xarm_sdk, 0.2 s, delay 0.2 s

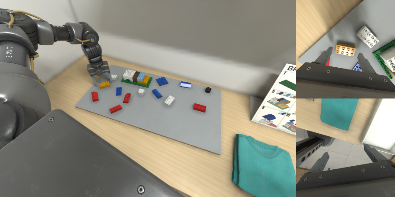R 313 -409 284, 0 0 -100, 61 -79 0, 110. L 463 583 56, 0 -1 -100, 79 -61 0, 79. Base. Head 32 51. Camera 115 41 604, 53 33 -78, 53 -85 0
right.set_servo_cartesian([313.0, -408.7, 284.3, 180.0, 0.1, 37.6])
right.set_gripper_position(848)
left.set_servo_cartesian([462.9, 582.7, 55.7, 179.8, 0.4, 52.1])
left.set_gripper_position(614)
base.move(0.0, 0.0, 0.0)
head.move(32.0, 51.1)

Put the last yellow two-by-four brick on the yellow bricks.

right.set_servo_cartesian([312.7, -409.2, 284.0, 180.0, 0.1, 37.6])
left.set_servo_cartesian([462.6, 582.5, 50.7, 179.9, 0.4, 52.3])
